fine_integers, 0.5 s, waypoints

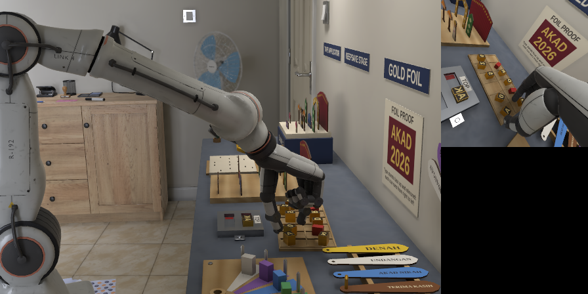R 595 7 863, 4 2 -100, 98 18 5, 23, tips 21 35 176, 21 97 178, 9 63 105, -14 57 94, -31 56 84. Base. Camera 86 -990 1298, 33 92 -23, 94 -34 -3
59538,689,86251,19981,23971,681,2334,2081,3535,17637,2149,9743,17784,916,6255,10475,-1379,5702,9375,-3059,5567,8414,0,0,0

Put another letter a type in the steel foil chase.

59699,693,86177,13024,28481,782,2396,2073,3505,17636,2124,9792,17782,914,6168,10513,-1384,5681,9380,-3038,5578,8461,3,-3,0
